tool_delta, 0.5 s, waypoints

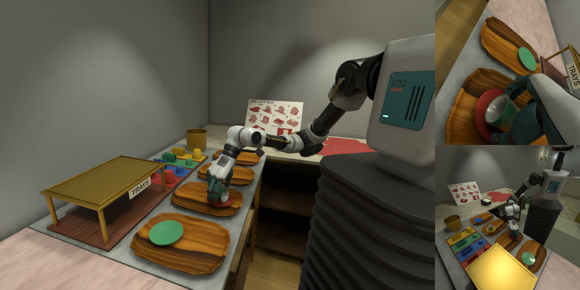R 16 405 641, -9 99 7, -57 0 -82, 69, tips 15 5 124, 24 89 126, 6 89 126, -10 41 66, -21 39 60. Base. Camera 445, 1 32 95, 100 -2 0

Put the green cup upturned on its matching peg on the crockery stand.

R499501500499577500501t500500500i500500500r500500499l500500500 B500500500
